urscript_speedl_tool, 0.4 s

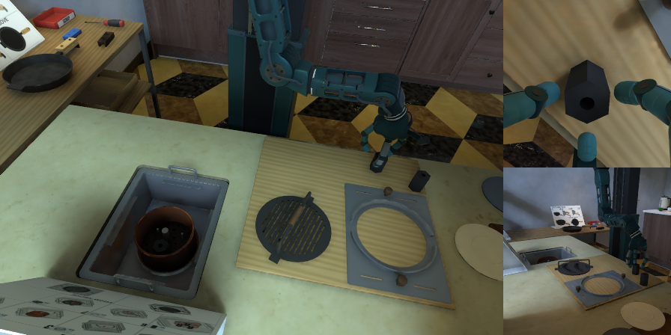R 411 643 666, 0 100 0, -98 0 -21, 55, tips 0 -36 152, 31 18 153, -31 18 153. Base. Camera 1465, 4 73 68, 100 -5 0

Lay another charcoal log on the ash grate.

speedl(in_tool([0.000, 0.000, 0.000, 0.00, 0.00, 0.00]), a=5)
rq_move(171)
set_thumb([0.000, 0.016, 0.002])
set_index([-0.009, -0.006, 0.003])
set_middle([0.000, 0.000, 0.000])
set_base([0.000, 0.000, 0.000])
